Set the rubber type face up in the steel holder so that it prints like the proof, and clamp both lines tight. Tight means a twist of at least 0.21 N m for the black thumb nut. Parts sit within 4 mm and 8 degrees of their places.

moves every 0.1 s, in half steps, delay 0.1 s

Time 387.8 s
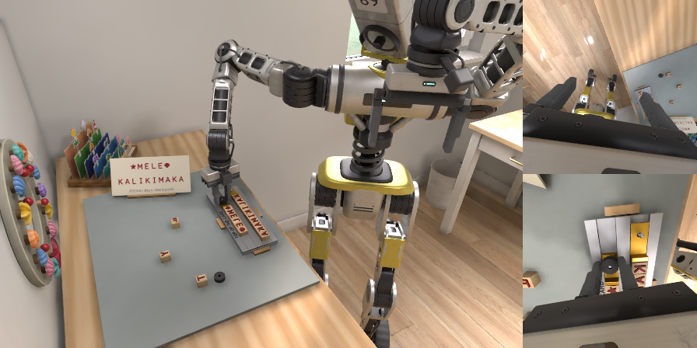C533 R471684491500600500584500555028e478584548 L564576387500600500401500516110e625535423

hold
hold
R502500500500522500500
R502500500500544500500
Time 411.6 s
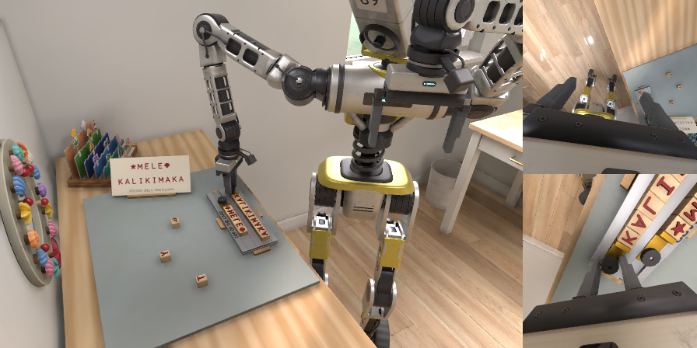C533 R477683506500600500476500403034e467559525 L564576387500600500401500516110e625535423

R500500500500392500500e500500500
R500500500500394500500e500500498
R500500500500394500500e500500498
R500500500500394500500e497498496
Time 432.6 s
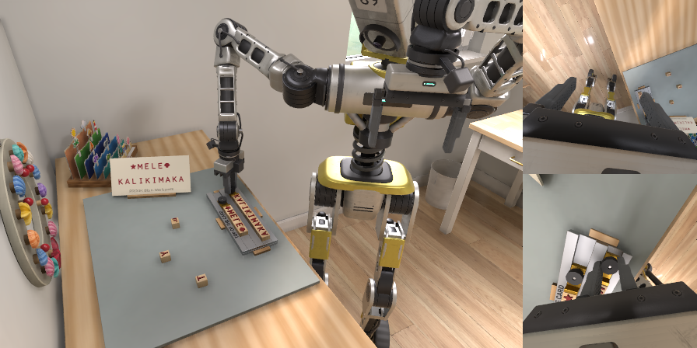C533 R477684506500600500549500587026e479567545 L564576387500600500401500516110e625535423

hold
hold
R502500500500498500510
R502500500500498500508
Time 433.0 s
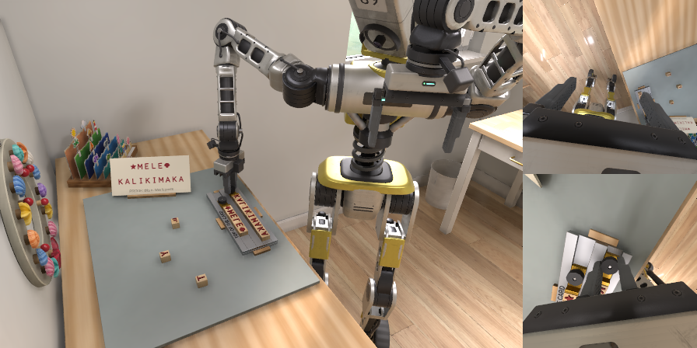C533 R477684506500600500550500587026e479567544 L564576387500600500401500516110e625535423

hold
R500500500500500500500
R498500500500498500500
R498500500500484500500
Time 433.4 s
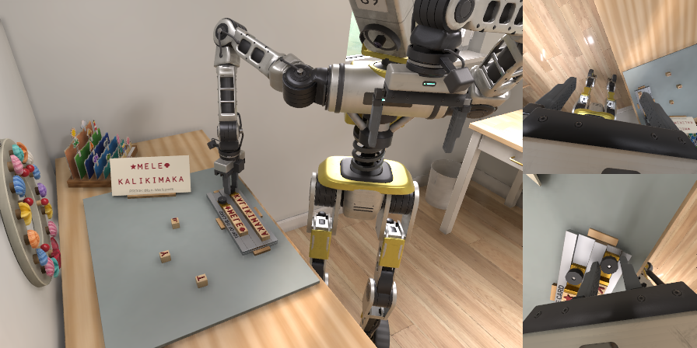C533 R477684506500600500549500587034e479567544 L564576387500600500401500516110e625535423

R500502500500464500500
R500502498500434500500
R498500500500406500500
R500500500500394500500e465476444
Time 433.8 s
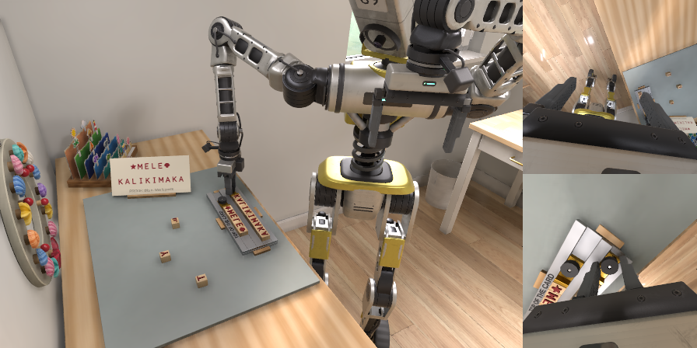C533 R477684506500600500514500599034e476565540 L564576387500600500401500516110e625535423

R500500500500392500500
R500500500500392500500
R500500500500392500500
R500500500500392500500
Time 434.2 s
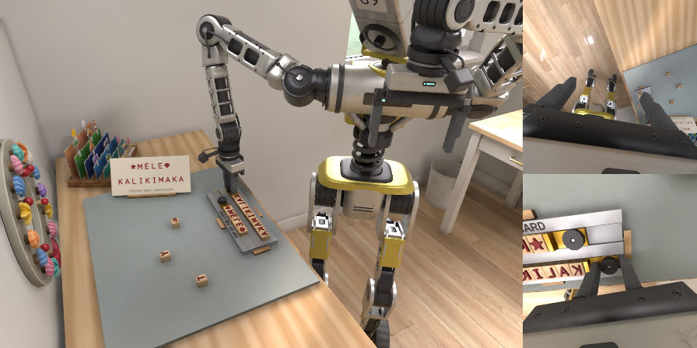C533 R477684507500600500438500578034e469561529 L564576387500600500401500516110e625535423

R500500500498392500500e496498489
R500500498498392500500e500500502
R500500500500396502500e500500502
R500500500500414502500e500500502
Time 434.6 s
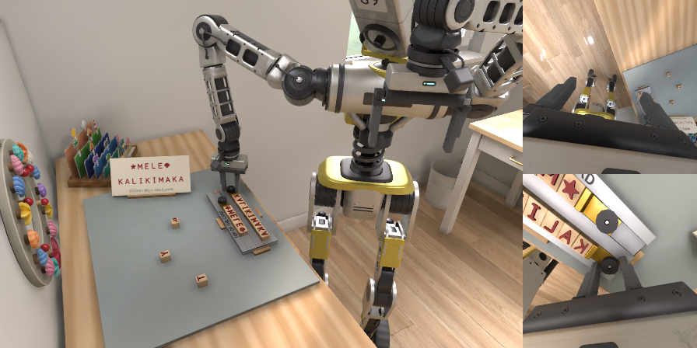C533 R477684506500600500400500509034e467560525 L564576387500600500401500516110e625535423

R500500500500438500500e503500504
R500500500500468500500
R500500500500490500500
hold
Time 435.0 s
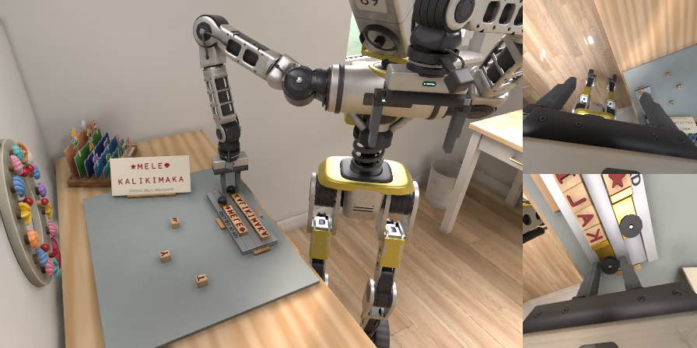C533 R477684506500600500404500471034e467560525 L564576387500600500401500516110e625535423

R500500500500500500466
hold
hold
hold
R500500500500504500500
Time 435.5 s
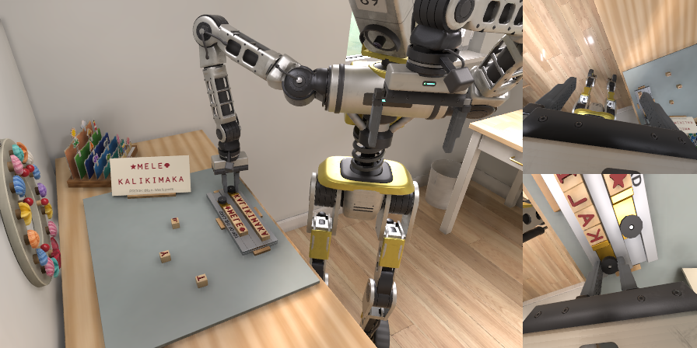C533 R477684506500600500404500470026e467560525 L564576387500600500401500516110e625535423

R500500500500516500500
R500500500500536500500
R500500500500566500500
R500500500500592500500
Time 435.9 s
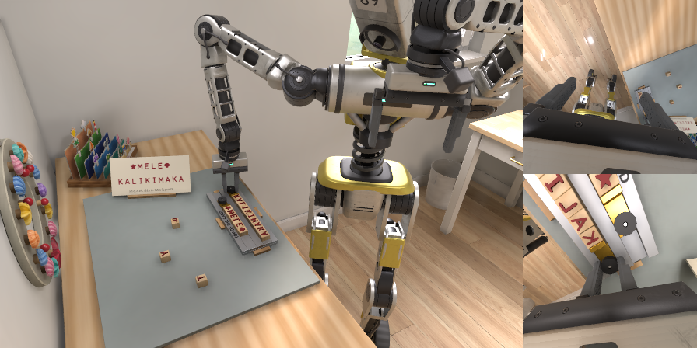C533 R477684506500600500401500490026e468560527 L564576387500600500401500516110e625535423

R500500500500604500500
R500500500500602498500
R500500500500584498500
R500500500500560500500
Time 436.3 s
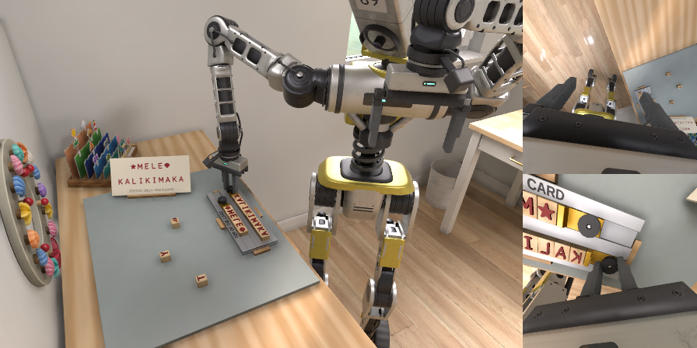C533 R477684506500600500420500560026e473563536 L564576387500600500401500516110e625535423

R500500500500532500500
R500500500500512500500
hold
hold
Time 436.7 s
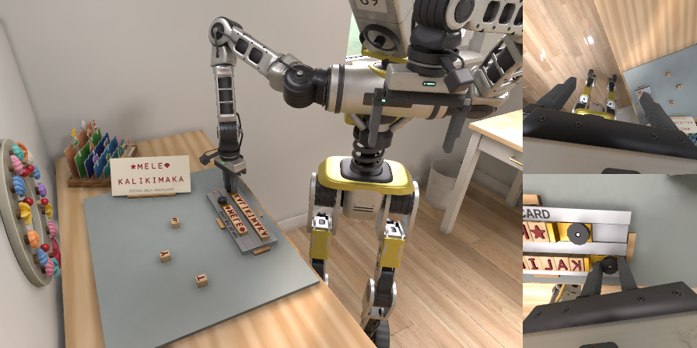C533 R477684506500600500434500575026e476565540 L564576387500600500401500516110e625535423

R500500500500522500500
R500500500500544500500
R500500500498544500500
R500500500500534500500
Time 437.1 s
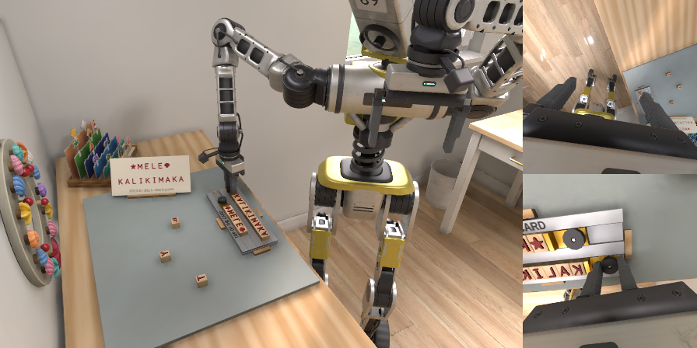C533 R477684506500600500449500586026e477567543 L564576387500600500401500516110e625535423

R500500500500520500500
hold
hold
R500500500500502500510
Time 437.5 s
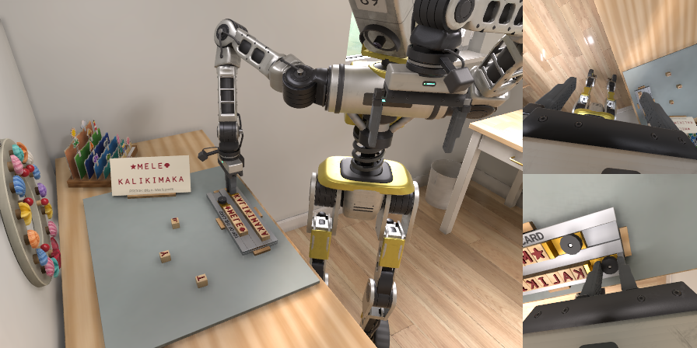C533 R477684506500600500459500591026e479568545 L564576387500600500401500516110e625535423

R500500500500502500508
hold
hold
R500496500
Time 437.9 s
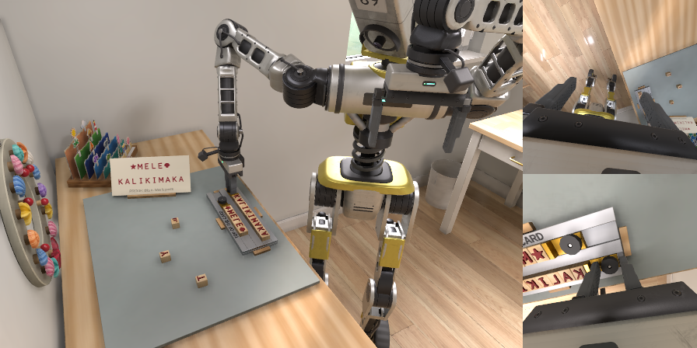C533 R477684507500600500459500591034e479568545 L564576387500600500401500516110e625535423

R498480500e497470486
R499460496500502500500e499448476
R499450484500510500500e506448480
R496446470500518500506e515460491
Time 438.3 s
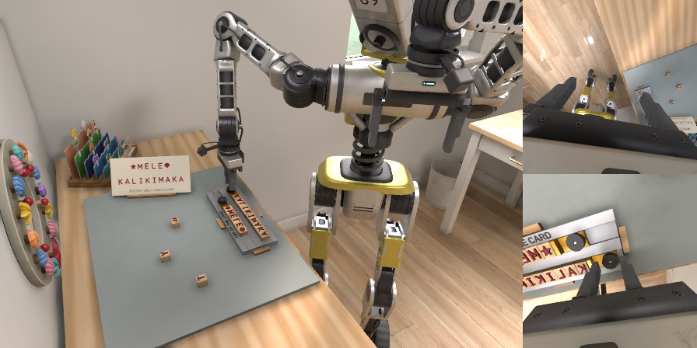C533 R477678506500600500461500592034e479562543 L564576387500600500401500516110e625535423

R494442456500526500500
R489436445500534500500
R484430436500540500500
R479426433500542500500
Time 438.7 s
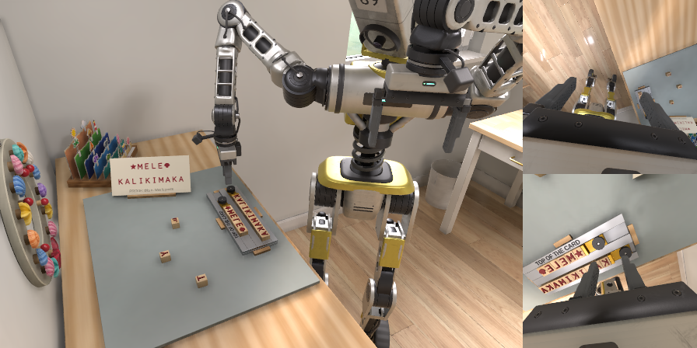C533 R475665496500600500482500598040e483555541 L564576387500600500401500516110e625535423

R484430436500538500500
R491440443498534498540
R497452454498528498540
R501462465500522500540e491508498
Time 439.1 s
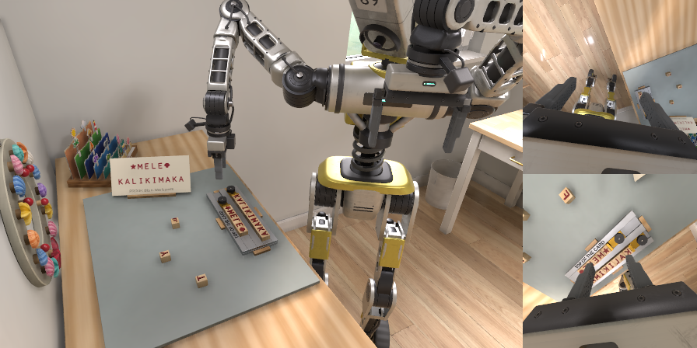C533 R472650483500600500509500600069e483553540 L564576387500600500401500516110e625535423

R503472475500516500530e494506499
R503482483500510500500
R500490492500506500500
R501494494500504500500
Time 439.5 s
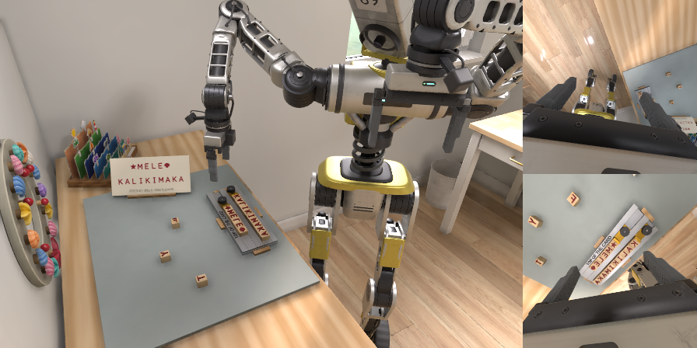C533 R473645478500600500520500598110e482554540 L564576387500600500401500516110e625535423

hold
hold
hold
hold
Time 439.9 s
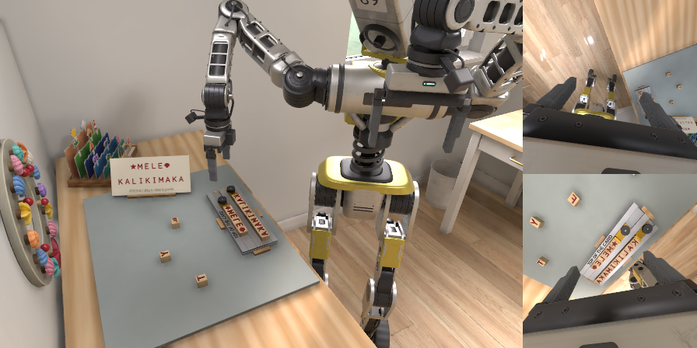C533 R473644477500600500521500598110e481554539 L564576387500600500401500516110e625535423

hold
hold
hold
hold
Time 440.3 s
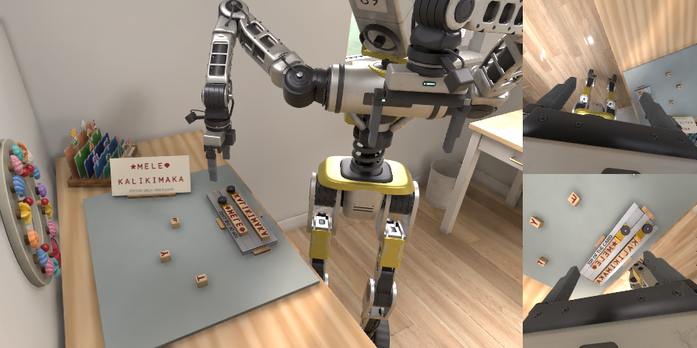C533 R473644477500600500521500598110e481554539 L564576387500600500401500516110e625535423

hold
hold
hold
hold
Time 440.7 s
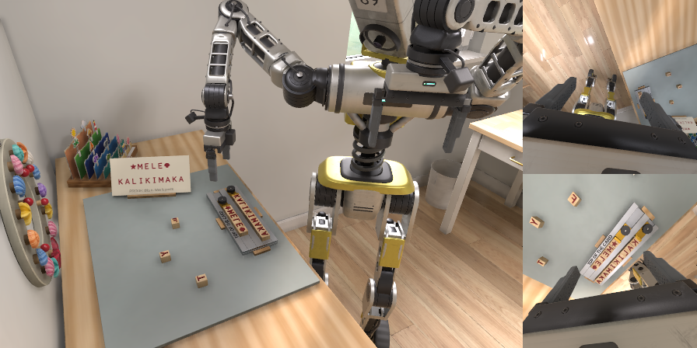C533 R473644477500600500521500598110e481554539 L564576387500600500401500516110e625535423

done
